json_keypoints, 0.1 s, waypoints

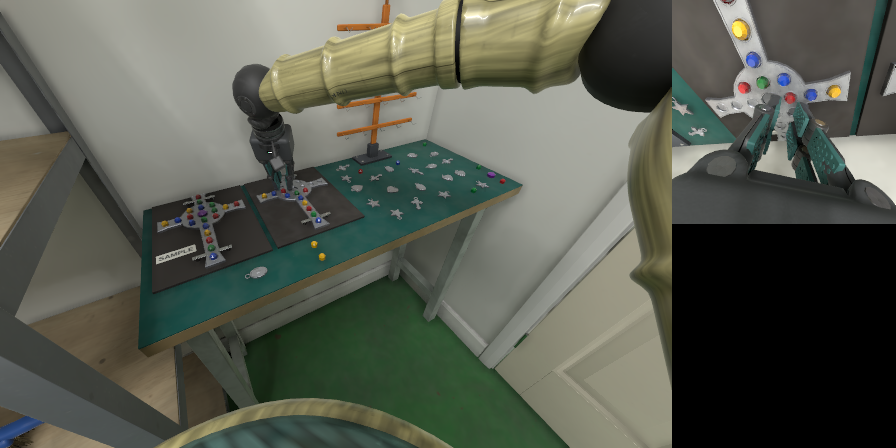R 545 453 41, 30 17 -94, -50 87 0, 20. Camera 123 44 369, 66 39 -64, 51 -86 0
{"arm": {"points": [508.7, 432.2, 153.8, 554.4, 435.3, 41.2, 534.8, 469.7, 41.1]}}

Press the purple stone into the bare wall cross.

{"arm": {"points": [516.3, 423.4, 167.7, 563.9, 422.7, 55.0, 540.3, 464.1, 54.9]}}
